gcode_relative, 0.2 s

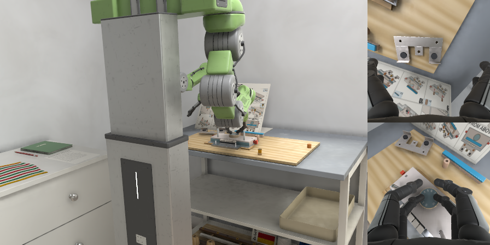R 541 19 83, 48 48 -73, 71 -71 0, 22, tips 18 -19 146, 18 19 146, -18 17 146, -18 -17 146. L 657 244 101, 0 0 -100, -38 93 0, 126, tips 18 100 128, 18 -100 130, -18 -100 130, -18 100 130. Base. Camera -973 -782 485, 79 58 -21, 58 -81 -5

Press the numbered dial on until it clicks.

T1 G91 G1 X0.0 Y0.0 Z0.0 A0.0 B0.0 C0.0 S22.2
T1 M100 (middle) 0.0 1.9 -0.1
T1 M100 (ring) 0.0 -1.6 -0.1
